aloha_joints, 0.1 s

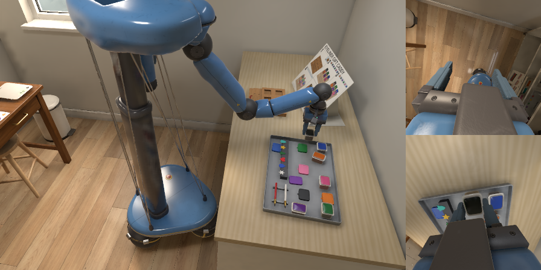R joints 41 29 84 0 -113 -78, 469 -555 927, 0 0 -100, 60 -80 0, 42. L joints 60 -6 137 0 -114 -16, 245 497 963, 14 25 -96, 70 -71 -8, 94. Torso joints 697. Base. Camera -569 -1019 1840, 48 57 -67, 76 -65 -1
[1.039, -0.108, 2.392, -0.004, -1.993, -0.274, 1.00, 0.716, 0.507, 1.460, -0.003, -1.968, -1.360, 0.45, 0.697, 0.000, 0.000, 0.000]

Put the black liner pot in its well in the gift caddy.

[1.039, -0.108, 2.391, -0.003, -1.993, -0.274, 1.00, 0.598, 0.494, 1.484, 0.002, -1.977, -1.249, 0.37, 0.697, 0.000, 0.000, 0.000]
